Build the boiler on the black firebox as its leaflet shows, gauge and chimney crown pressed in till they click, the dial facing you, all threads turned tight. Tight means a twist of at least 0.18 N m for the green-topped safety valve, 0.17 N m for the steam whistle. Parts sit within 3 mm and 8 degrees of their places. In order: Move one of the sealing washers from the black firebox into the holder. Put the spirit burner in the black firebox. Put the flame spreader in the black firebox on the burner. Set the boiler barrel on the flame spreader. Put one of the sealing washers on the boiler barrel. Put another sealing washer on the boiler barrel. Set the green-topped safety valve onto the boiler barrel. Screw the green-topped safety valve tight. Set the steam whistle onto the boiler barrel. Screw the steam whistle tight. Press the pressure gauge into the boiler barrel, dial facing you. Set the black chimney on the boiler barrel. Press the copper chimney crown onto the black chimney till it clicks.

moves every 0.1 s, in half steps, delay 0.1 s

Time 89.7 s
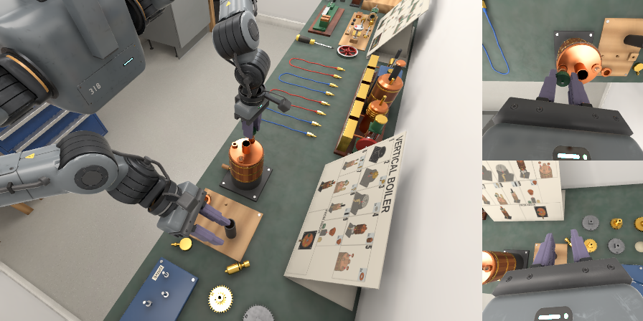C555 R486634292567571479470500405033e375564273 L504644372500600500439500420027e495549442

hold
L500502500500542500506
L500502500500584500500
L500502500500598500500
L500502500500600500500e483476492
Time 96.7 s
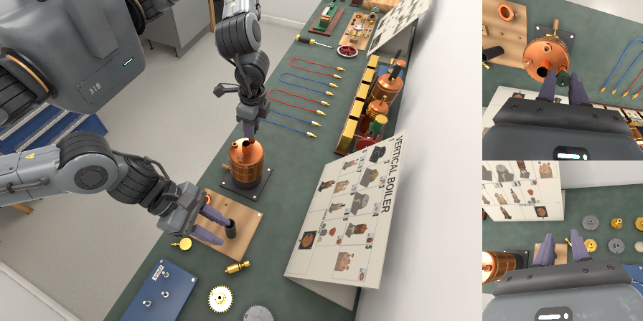C555 R486634292567571479470500405033e375564273 L504645372500600500543500590027e499556443

L500502500500544500500
L500502500500584500495e490480497
L500502500500604500500
L500502500500606500500
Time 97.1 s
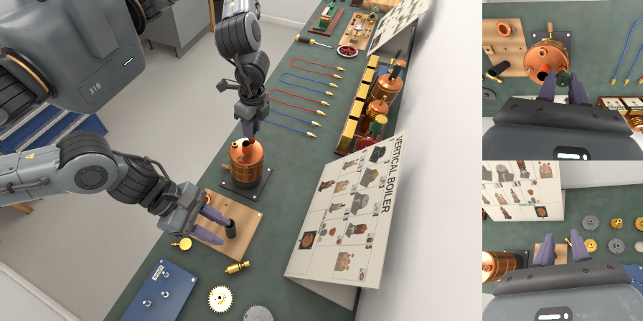C555 R486634292567571479470500405033e375564273 L504645372500600500570500571027e498554443

L500502500500606500500e485476493
L500502500500606500500
L500502500500606500500
L500502500500606500500e483476490
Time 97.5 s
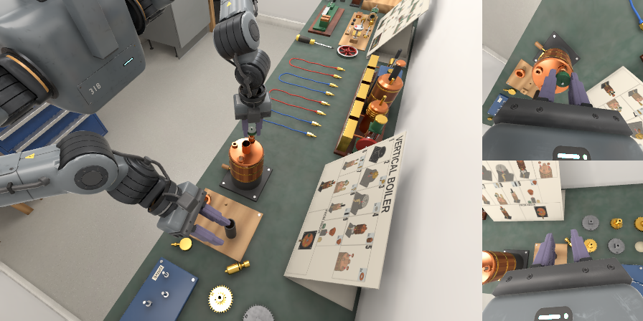C555 R486634292567571479470500405033e375564273 L504645372500600499600500498027e495549442

L500502500500606500500
L500502500500606498500
L500502500500606498500
L500502500500606500500e491490493
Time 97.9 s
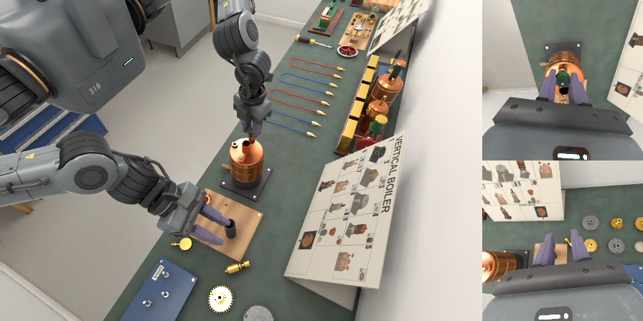C555 R486634292567571479470500405033e375564273 L504645372499600500567500426027e492544440

L500502500500606500500e498498498
L500502500500606498500e500500498
L500502500500606500500e502504500
L500502500500606500500e500502500
